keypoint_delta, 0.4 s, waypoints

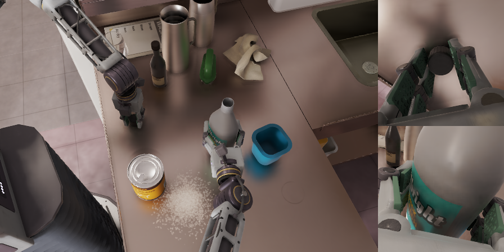R 98 778 442, -5 18 98, 100 0 5, 76. L -188 903 555, 0 100 0, 98 0 -17, 34. Camera 930, 0 86 50, 100 0 0

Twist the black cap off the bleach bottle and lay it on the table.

R500499500509500500490500499 L499500500527499495475500504
